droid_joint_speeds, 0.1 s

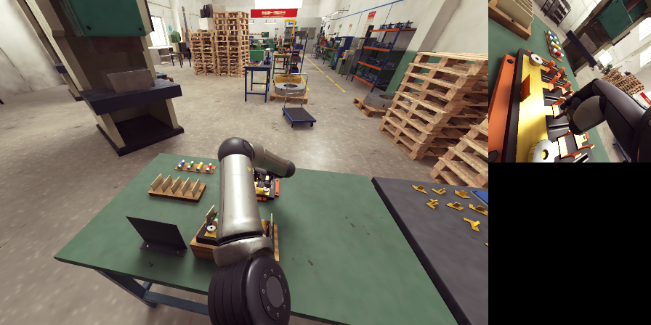R joints 134 62 -87 86 115 -75 -122, 107 -667 897, 23 -10 -97, 74 -63 24, 0, tips 18 37 67, 15 40 105, 5 36 63, -8 34 56. Torso joints 772. Base. Head -80 38. Camera 65 -87 1458, 14 -78 -62, -98 -17 0

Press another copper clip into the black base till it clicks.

[0.00, 0.13, 0.14, -0.08, 0.01, 0.11, -0.11, 1.00, 0.000, 0.000, 0.000, 0.000, 0.000, 0.000, 0.000, 0.000, 0.000, 0.000, 0.000, 0.000, 0.000, 0.000, 0.000, 0.00, 0.00, 0.00]
